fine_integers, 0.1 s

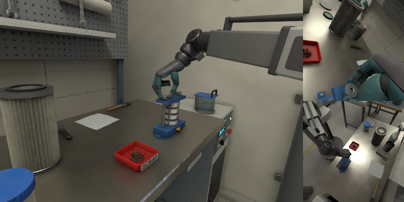R 726 -185 166, 0 0 -100, 68 73 0, 23, tips 15 29 122, 24 67 123, 6 66 123, -8 31 78, -18 32 70. Base. Camera 330 340 319, 64 -72 -26, -74 -67 4
72613,-18543,16588,-11539,-29212,-55,2275,1502,2878,12181,2361,6687,12298,617,6619,12302,-832,3138,7799,-1827,3243,7029,0,0,0

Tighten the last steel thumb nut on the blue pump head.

72622,-18493,16525,-12741,-28713,-58,589,1606,4141,11773,2266,6072,12142,617,5964,12043,-832,3040,7452,-1629,3146,6633,5,1,3
